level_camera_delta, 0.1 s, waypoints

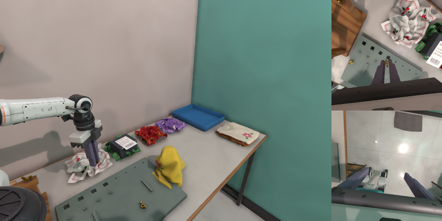R 356 197 27, 0 100 0, 66 0 -75, 128. L -297 456 498, 1 100 0, 15 0 99, 14. Base. Head 49 24. Camera 613, 0 41 91, 100 0 0

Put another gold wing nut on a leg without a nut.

R500500500 L474494503500480500486 B500500500
